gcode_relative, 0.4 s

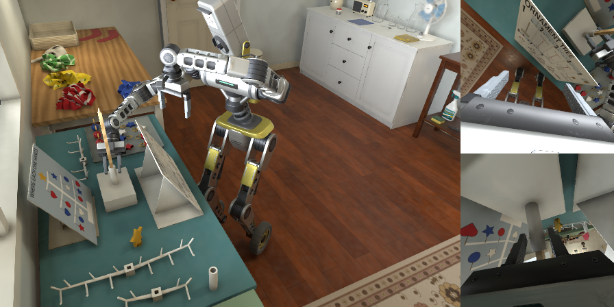R 597 -245 128, 57 55 -62, -69 72 0, 43. L 439 -12 419, 0 0 -100, 0 -100 0, 110. Base. Camera 1280 766 1026, -69 -43 -58, -55 84 2

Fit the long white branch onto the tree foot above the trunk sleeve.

T1 G91 G1 X-12.8 Y-12.6 Z16.3 A0.3 B0.9 C-0.5 S43.2
